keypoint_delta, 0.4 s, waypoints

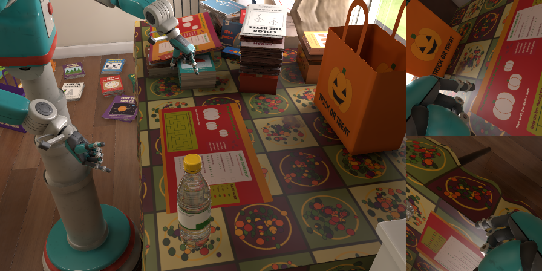R -222 546 607, 97 0 -24, 0 100 0, 47, tips 10 -8 81, 10 69 82, 4 29 49, -6 27 44, -14 25 40. L -57 502 920, -4 99 -10, -94 0 35, 44, tips 10 8 81, 14 -69 82, 4 -23 48, -6 -23 42, -13 -23 39. Camera 1432, -1 63 78, 100 1 0

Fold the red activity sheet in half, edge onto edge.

R500587500500495501499504500t500500500i500500500m500500500r500500500l501500500 L500586501504500497496500500t500500500m500500500r500501501l501500500
